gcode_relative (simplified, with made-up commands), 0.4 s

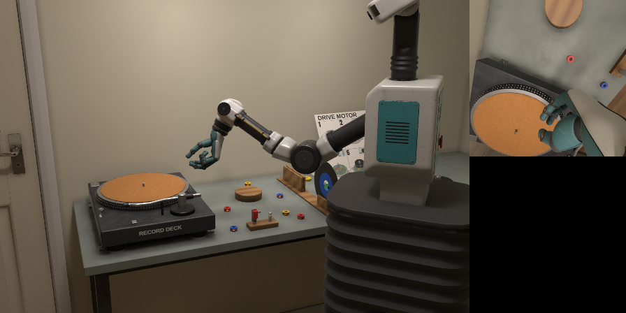R 696 -136 198, 79 48 -38, -35 -16 -92, 12, tips 15 33 125, 24 60 126, 7 60 126, -10 40 66, -21 39 59. Base. Camera -150 1325 716, 40 -87 -29, -91 -42 -1

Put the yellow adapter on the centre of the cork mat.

G91 G1 X0.2 Y-15.6 Z4.4 A-1.8 B-0.8 C1.0 S44.4
M100 (thumb) 0.0 -21.1 0.0
M100 (index) 0.0 21.2 0.0
M100 (middle) 0.0 21.1 0.0
